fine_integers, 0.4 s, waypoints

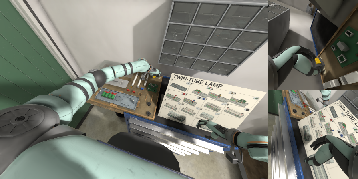R 282 -281 1060, 0 0 -100, 82 57 0, 37, tips 13 15 104, 20 64 106, 5 64 105. L 629 33 1051, 47 4 -88, -28 95 -11, 31, tips 13 -17 104, 20 -61 105, 5 -61 105. Base. Head 18 52. Camera 67 20 1559, 58 19 -79, 31 -95 0
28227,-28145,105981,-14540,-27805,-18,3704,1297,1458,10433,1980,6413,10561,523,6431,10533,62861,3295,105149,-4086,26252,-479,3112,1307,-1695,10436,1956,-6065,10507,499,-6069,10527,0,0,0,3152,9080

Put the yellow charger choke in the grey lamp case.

28125,-28042,106030,-14551,-27815,6,3699,1288,1479,10472,1983,6430,10563,523,6448,10538,53276,10929,106111,-9985,25486,772,1652,1404,-3325,10038,1880,-5250,10322,468,-5275,10258,-1,-6,-1,3141,9076
